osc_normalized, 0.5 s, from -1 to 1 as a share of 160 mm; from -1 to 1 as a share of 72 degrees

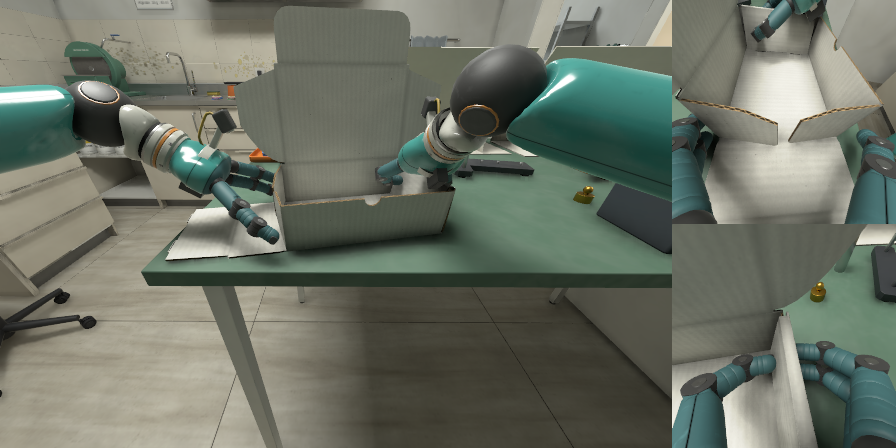R 620 -126 34, 75 7 -66, 8 -100 -1, 15, tips 0 -16 128, 12 15 129, -12 17 130. L 527 88 29, 6 -82 -57, -99 -11 7, 126, tips 0 87 138, 12 -86 139, -12 -85 140. Base. Head 0 32. Camera 196 0 202, 85 0 -52, 0 -100 0

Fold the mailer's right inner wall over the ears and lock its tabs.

[0.000, 0.000, 0.000, 0.000, 0.000, 0.000, 1.00, 0.000, 0.000, 0.000, 0.000, 0.000, 0.000, 0.000, 0.000, 0.000, -0.003, 0.007, 0.005, 0.000, 0.000, 0.000, -1.00, 0.000, 0.070, -0.060, 0.000, -0.099, -0.056, 0.000, -0.082, -0.051, 0.000, 0.000, 0.000, 0.000, 0.000]
